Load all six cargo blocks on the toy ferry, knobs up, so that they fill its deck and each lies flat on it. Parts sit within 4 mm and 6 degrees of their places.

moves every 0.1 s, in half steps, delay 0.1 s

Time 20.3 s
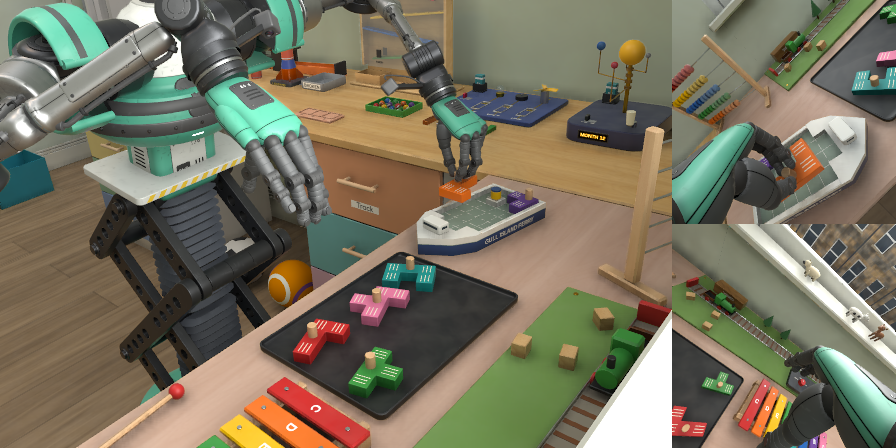C527 R476572415499600500574501433096t515488623i521606624m504606625r487607622l472604602e381559420 L544618530500600500441500581007t515465624i524443625m506444625r490457556l478458551e509543627

hold
hold
L498504498498510500500
L498510496498518498500
L498520498498516498500
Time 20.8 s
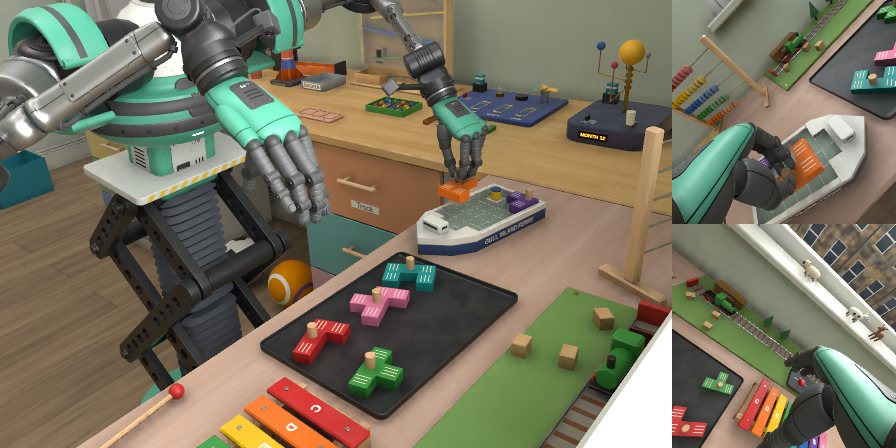C527 R476572415499600500574501433096t515488623i521606624m504606625r487607622l472604602e381559420 L544618530500600499445501583007t514465624i523443625m506443625r490457556l478458551e509543628

L498526500
L500528502
L500526500
L500526498
L498524500
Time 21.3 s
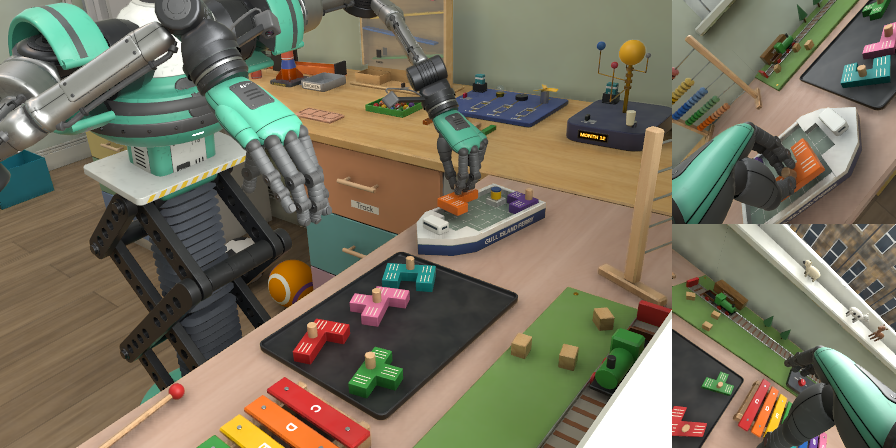C527 R476572415499600500574501433096t515488623i521606624m504606625r487607622l472604602e381559420 L544625530501600499449502586007t514465624i523443625m506443625r490457556l478458551e509545627

L498520502
L496514502
L494508501
L494504501
L496504500
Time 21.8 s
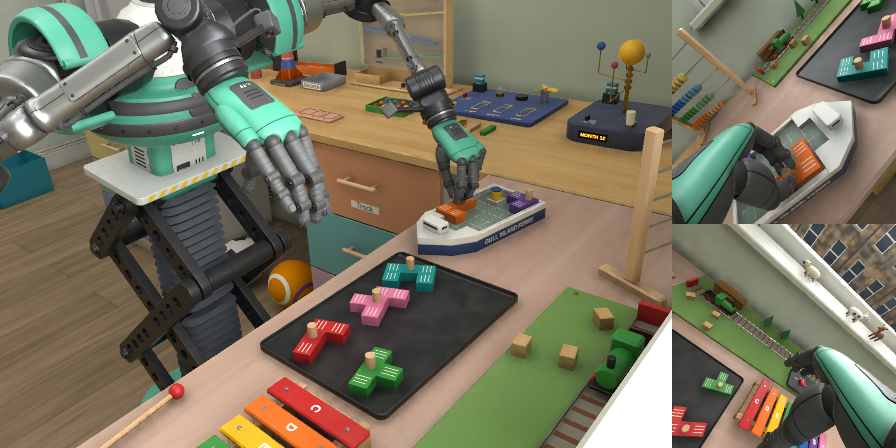C527 R476572415499600500574501433096t515488623i521606624m504606625r487607622l472604602e381559420 L543629530501600499449502586007t514465624i523443625m506443625r490457556l478458551e510547626

hold
hold
L498500500500498500500
Lt501496499i500502500
L498500500500498502500t500499500i500501500m500501500
Lt500501500i500499500m500499500
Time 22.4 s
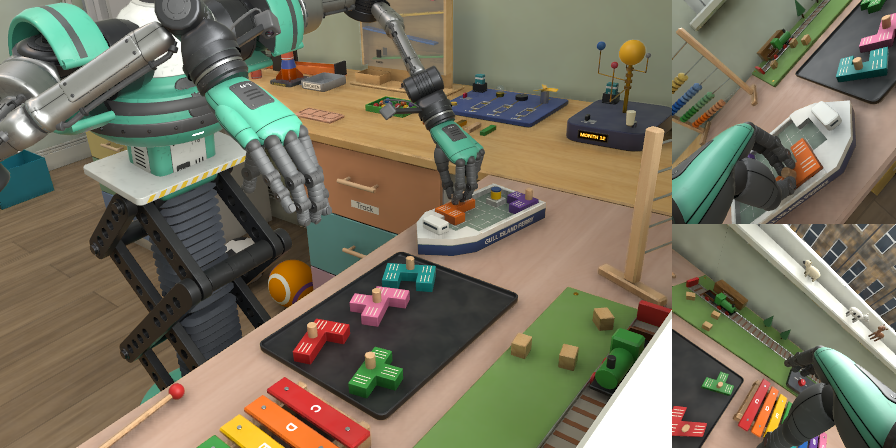C527 R476572415499600500574501433096t515488623i521606624m504606625r487607622l472604602e381559420 L543629530501600498448502586007t514465624i524443625m506443625r490457556l478458551e510547626

Lt500501500m500498500
L500498500t500502500i500498500m500498500
L500492500t500502500i500497500m500497500
L500484500t500505500i500494500m500493500r500501501l500501501
L500476500t500504500r500500503l500500503
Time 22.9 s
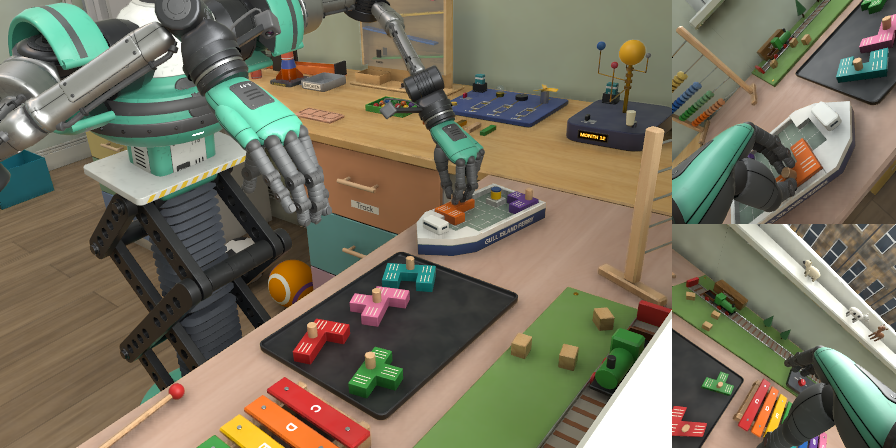C527 R476572415499600500574501433096t515488623i521606624m504606625r487607622l472604602e381559420 L543629530500600499448501585011t514467624i524441625m506441625r490457556l478458551e510547626

L498470500r500501504l500501504
L495466494t501501500i500498500r500503505l501503504
L490466485500504500500r500502506l501502505
L483472470500508500500l500500503
L475480454500510500500r500499503l500500503
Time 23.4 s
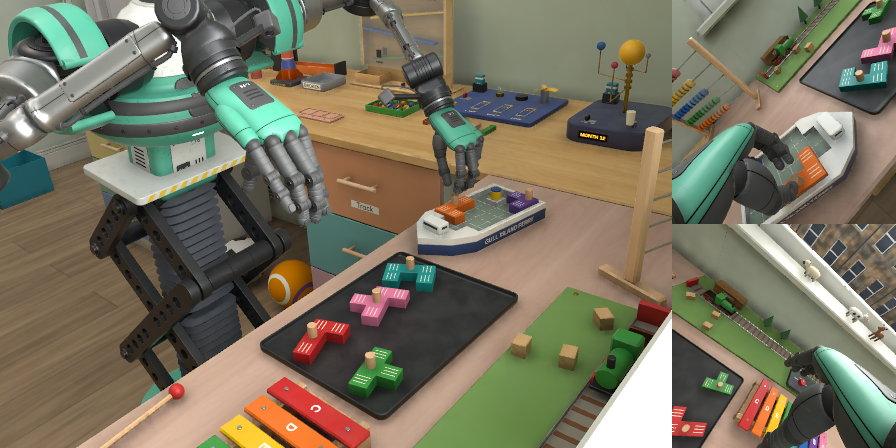C527 R476571415499600500574501433096t515488623i521606624m504606625r487607622l472604602e381559420 L542622529500600499449501586021t515471624i524435625m506435625r490460562l478461556e509544627

L465490435502510500500r500500502
L459496422502512500500
L454502414500512500500e532588442
L454506414500512500500
L452510415500510500500
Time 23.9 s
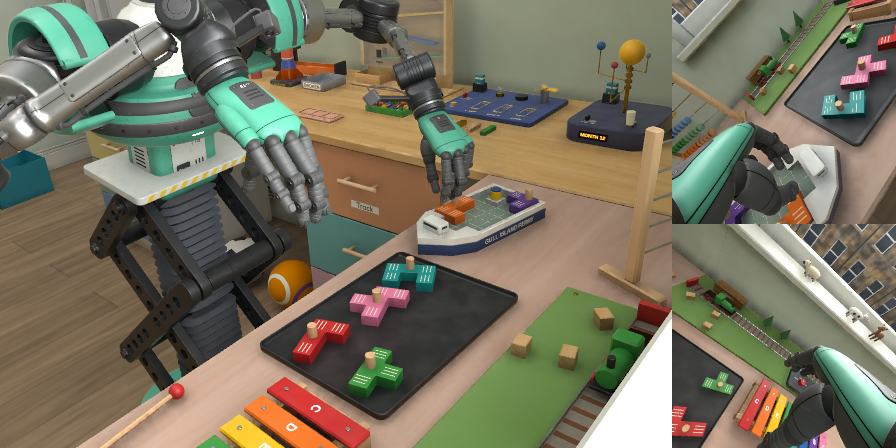C527 R476572415499600500574501433096t515488623i521606624m504606625r487607622l472604602e381559420 L533619512500600499457500590021t515471624i524435625m506435625r490460566l478461559e515561618

L452516415500510500500
L452520415500512498500t500501500
L453522417500512498500
L460522428500512500500
L468518443500510500500
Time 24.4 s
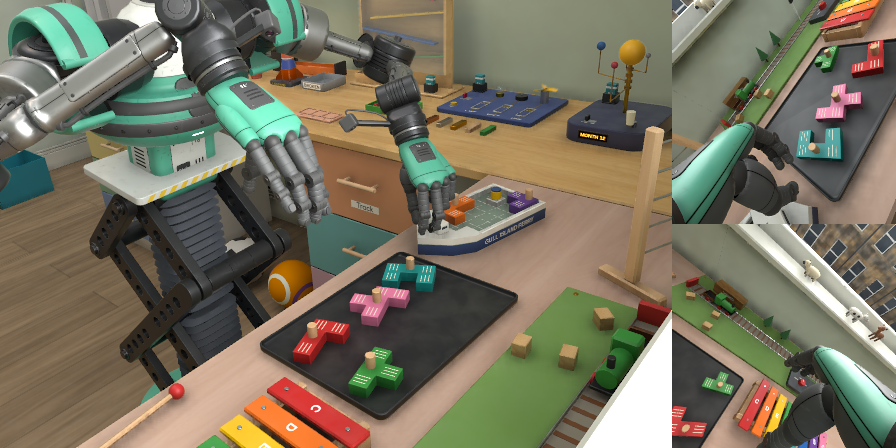C527 R476572415499600500574501433096t515488623i521606624m504606625r487607622l472604602e381559420 L522624490500600500467500594022t515472624i524435625m506435625r490460566l478461559e520580598

L478514462500508500500
L487508477500506500500
L495504490
hold
hold
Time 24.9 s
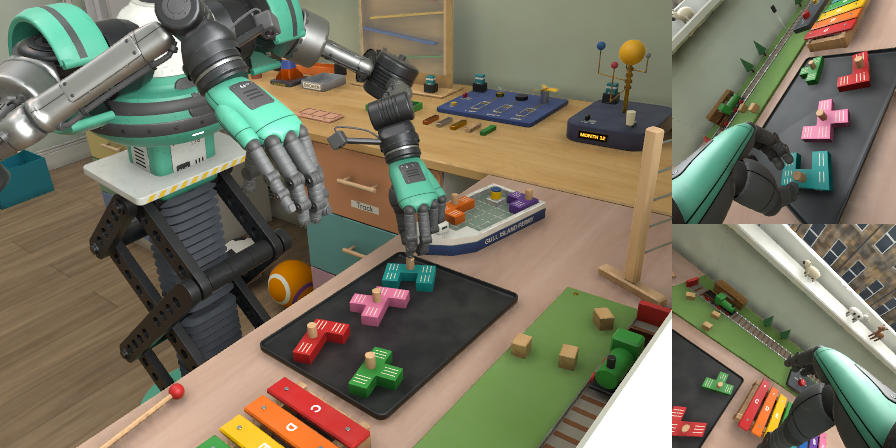C527 R476572415499600500574501433096t515488623i521606624m504606625r487607622l472604602e381559420 L517627481500600501473499596022t515472624i524435625m506435625r490460566l478461559e519586588

L498508502
L498518502t500498500i500502500m500503500
L500526502t500496500i500504500m500505500
L500528500m500505500
L500524500t500497500i500504500m500505500
